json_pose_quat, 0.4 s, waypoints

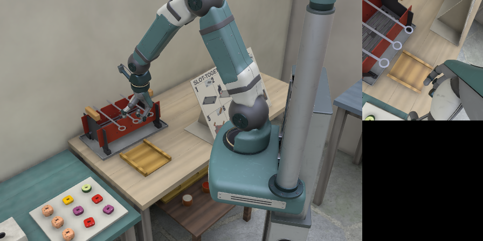R 481 -134 238, 47 41 -78, -54 -57 -62, 40, tips 15 9 115, 15 84 116, 6 43 74. Base. Camera 31 911 1042, 20 -79 -59, -97 -23 -2
{"arm": {"position": [0.481, -0.134, 0.238], "rotation": [0.294, -0.875, 0.356, -0.147], "gripper": 0.040, "thumb": [0.015, 0.009, 0.115], "index": [0.015, 0.084, 0.116], "middle": [0.006, 0.043, 0.074]}, "base": [0.000, 0.000, 0.000]}

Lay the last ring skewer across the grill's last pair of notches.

{"arm": {"position": [0.479, -0.132, 0.243], "rotation": [0.293, -0.876, 0.356, -0.145], "thumb": [0.014, 0.009, 0.115], "index": [0.015, 0.085, 0.116]}}
